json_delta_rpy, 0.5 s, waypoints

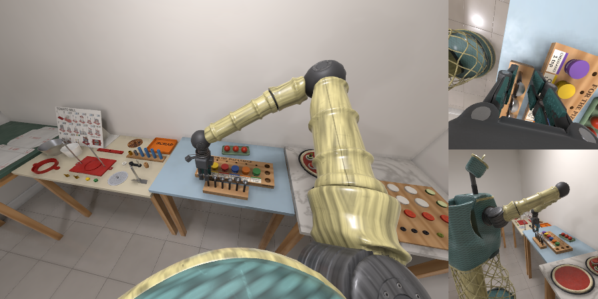R 635 -151 116, 0 1 -100, 82 -57 0, 32. Base. Head -24 41. Camera 127 -35 741, 69 -31 -66, -41 -91 0

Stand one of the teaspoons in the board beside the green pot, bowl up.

{"arm": {"position": {"x": 0.1, "y": 0.0, "z": -0.3}, "grip": 0.06}, "base": {"forward": 0.1, "left": 0.0, "turn_left": 0.0}}
